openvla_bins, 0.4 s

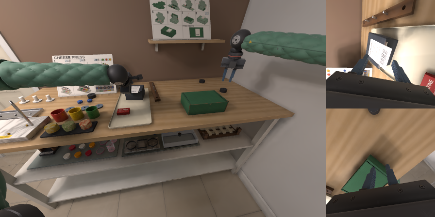R 393 -179 671, 0 82 57, 90 25 -36, 28. L -202 -128 687, -1 10 100, 1 100 -10, 66. Base. Camera 1237, 0 -82 -57

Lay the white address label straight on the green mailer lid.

128 128 128 128 128 128 65 126 130 145 129 129 129 152 128 128 128
